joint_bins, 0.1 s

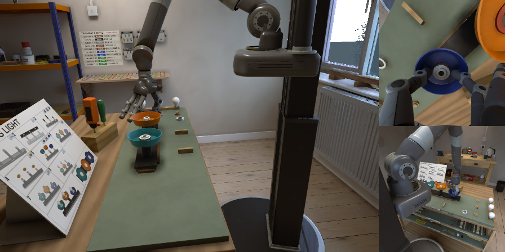R joints 6 48 11 110 -27 28 -46, 562 23 114, 0 0 -100, 52 85 0, 46, tips 0 -36 176, 30 123 158, 0 33 178, -30 125 157. Torso joints 890. Base. Camera 123 1091 476, 21 -91 -35, -98 -21 -3

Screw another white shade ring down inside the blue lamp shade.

128 128 128 128 128 128 128 73 128 130 128 128 128 128 128 126 128 128 128 128 128 128 128 128
